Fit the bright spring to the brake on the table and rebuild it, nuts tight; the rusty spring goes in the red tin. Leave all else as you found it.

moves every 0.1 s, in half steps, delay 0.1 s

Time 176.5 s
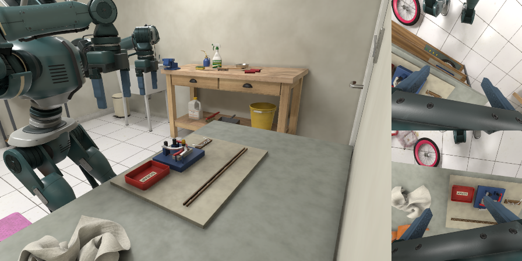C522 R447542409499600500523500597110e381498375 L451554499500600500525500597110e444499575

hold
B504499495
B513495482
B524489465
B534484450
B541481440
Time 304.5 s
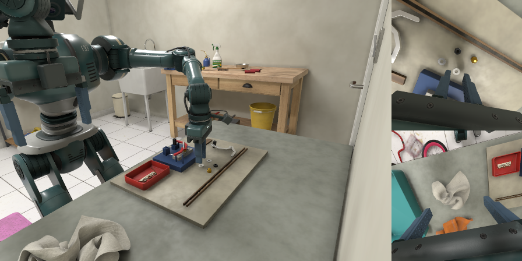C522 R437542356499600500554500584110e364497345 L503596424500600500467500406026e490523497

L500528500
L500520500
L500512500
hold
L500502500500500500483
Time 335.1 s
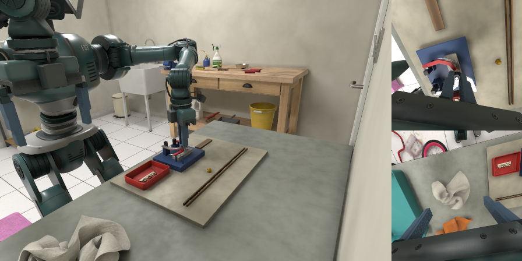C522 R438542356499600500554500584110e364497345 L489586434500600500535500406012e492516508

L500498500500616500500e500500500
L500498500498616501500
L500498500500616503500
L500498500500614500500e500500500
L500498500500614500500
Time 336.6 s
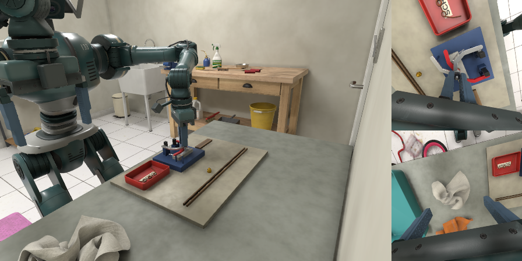C522 R438542356499600500554500584110e364496345 L489586434500600500477500597012e492517509

L500498500500616500500
L500500500501616502500
Re501500502 L500498500501616502500e499494498
L500498500500612500500
L500498500500576500500
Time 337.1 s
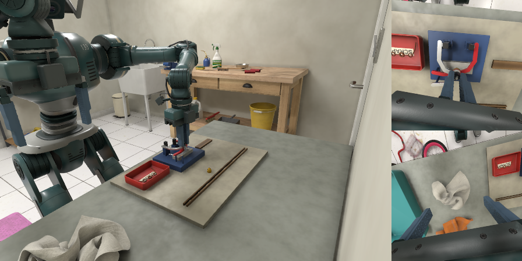C522 R437542356499600500554500584110e364496345 L489586434500600500576500565012e492518509

L500498500500530500500
hold
hold
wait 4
L500496500500500500510
L500496500500500500508
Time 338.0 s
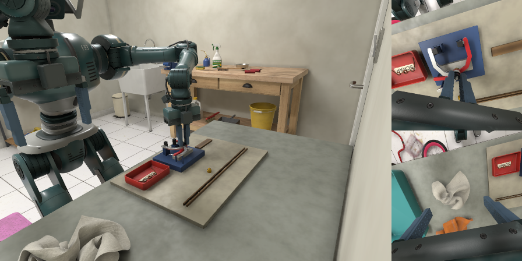C522 R438542356499600500554500584110e364496345 L489586434500600500589500546012e492518509

hold
hold
L500502500500482500500
L500502500500438500500
L500500500500400500500
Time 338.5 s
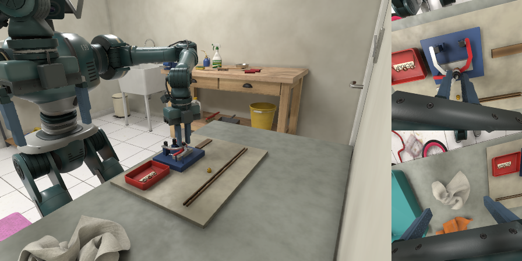C522 R437542356499600500554500584110e364496345 L489585434500600500583500556020e492517509

L500500503500386500500e500496500
L500500503500386500500
L500500500500386500500
L499500498502384499500
L499500498502384499500
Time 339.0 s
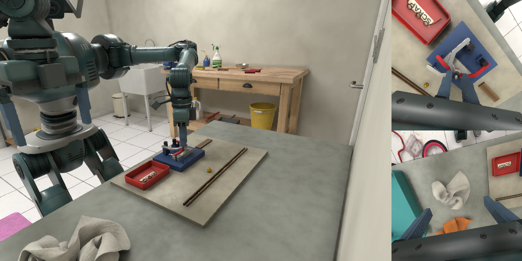C522 R437542356499600500554500584110e364496345 L489585435500600500491500600020e492517509

L500500500499384498500e500494503
L501500502499384498500
L500498500500386500500
L500500500500386500500
L500502500500384500500
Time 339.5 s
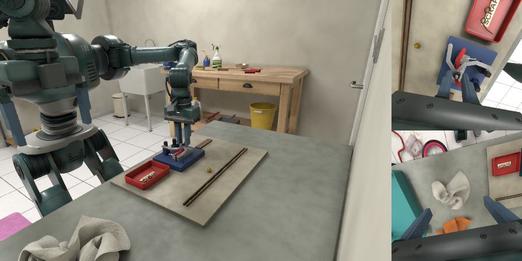C522 R437542356499600500554500584110e364496345 L489585434500600500408500539020e492517509

L500500500500384500500e500492500
L500498500502384499500
L499500498502384499500
L500502500500384500500
L502500499499386498500
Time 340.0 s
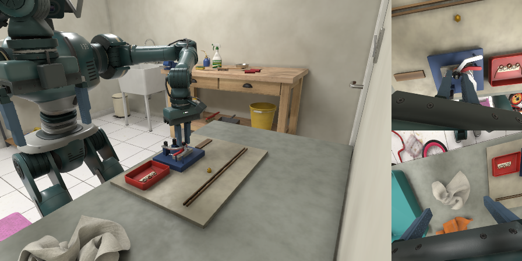C522 R437542356499600500554500584110e364496345 L489586434500600500417500444020e492516508

L500500500502386499500e499494496
L500500500500384500500
L500498500500384500500
L500498500500384500500
L500500500502384499500
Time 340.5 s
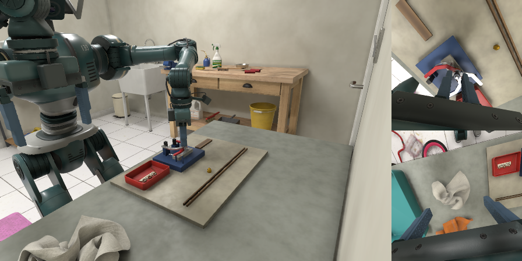C522 R437542356499600500554500584110e364496345 L489585434500600500522500402020e492516508

L500500500502386499500e499492496
L500500500500404500487
L500500500499448498500
L500500500500484500500
hold
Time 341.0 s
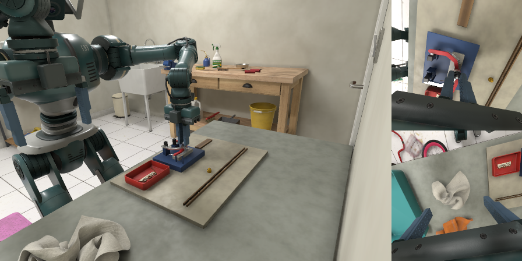C522 R437542356499600500554500584110e364496345 L489585434500600500584500446013e492515508

L500500500500518500500
L500500500500564500500
L500500500500600500500
L500500500500612500500
L500500500500614500500
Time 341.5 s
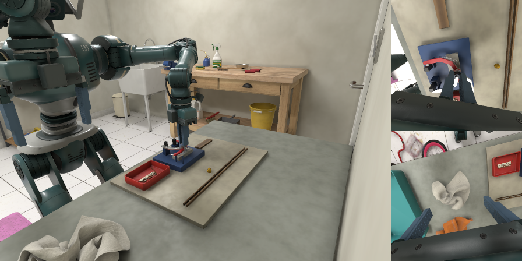C522 R437542356499600500554500584110e364496345 L489585434500600500545500411012e492515508

L500500500501616502500e500498500
L500500500501616502500
L500500500500616500500
L500500500498604501500
L500500500498574501500
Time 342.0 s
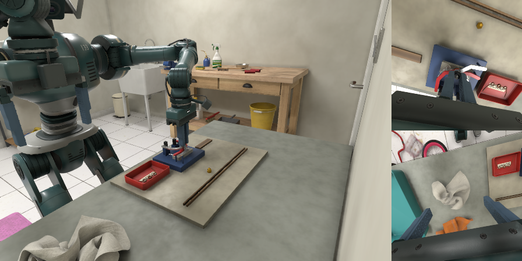C522 R437542356499600500554500584110e364496345 L489585434500600500443500418012e492516508

L500500500500548500500
L500500500500540500500
L500500500500538500500
L500500500500538500500
L500500500500550500500e500496500
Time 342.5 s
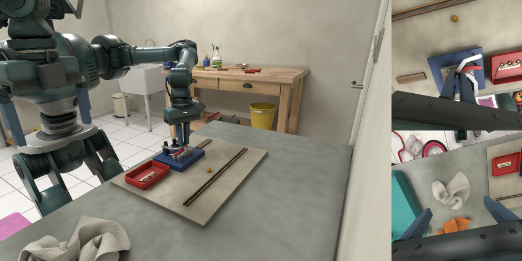C522 R437542356499600500554500584110e364496345 L489585434500600500412500452012e492517509

L500500500500578500500
L498500501500604500500
L498500501501614502500
L498502501501616502500
L498502501501616502500e500496503
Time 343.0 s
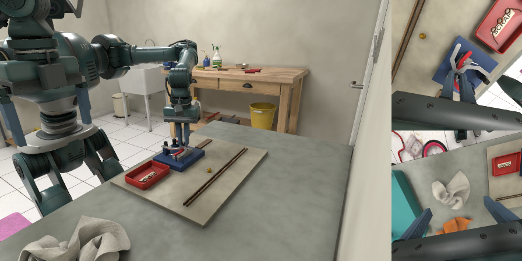C522 R437542355499600500554500584110e364496345 L489585434500600500406500535012e492517509

L498502501500616503500
L500500500501614502500
L500500500501614502500
L500500500500616500500
L500502500498616501500
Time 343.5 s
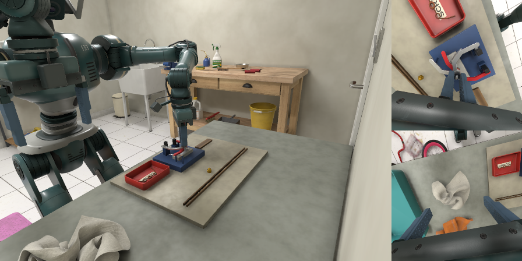C522 R437542356499600500554500584110e364496345 L489586434500600500488500599012e492517509

L500502500500616503500e500498500
L500502500501616502500
L500500500500616500500
L500500500500596500500
L500500500500552500500
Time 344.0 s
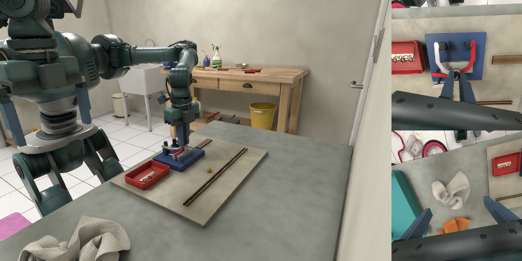C522 R437542356499600500554500584110e364496345 L489586434500600500582500558012e492518509

L500500500500516500500
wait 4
L500502500
hold
hold
L500502500500500500510
L500502500500500500508
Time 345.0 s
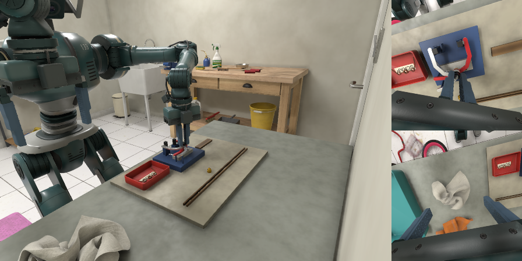C522 R437542356499600500554500584110e364496345 L489586434500600500589500546012e492518509

hold
hold
L500500500500482500500
L500500500500438500500
Re498500501 L500500500500400500500e500494500
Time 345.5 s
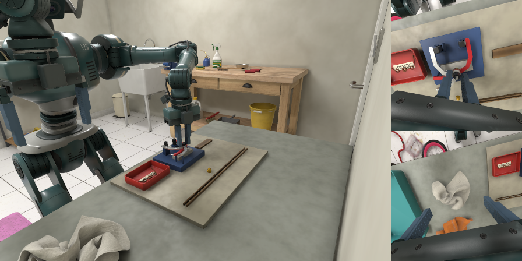C522 R437542356499600500554500584110e364496345 L489586434500600500583500556020e492518509

L500500500500386500500
L500500500502386499500
L500500500502386499500
L500500500499384498500
L500500500499384498500e500492503
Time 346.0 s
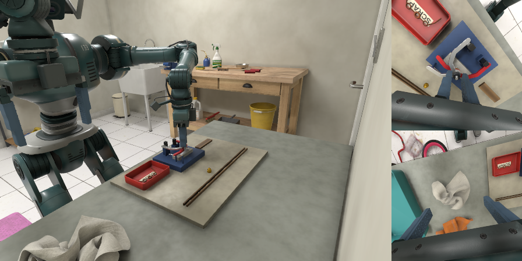C522 R437542356499600500554500584110e364496345 L489586434500600500492500600020e492518508

L500500500500384500500
L500498500500384500500
L500500500500384500500
L498500501502386499500
L500500500502386499500
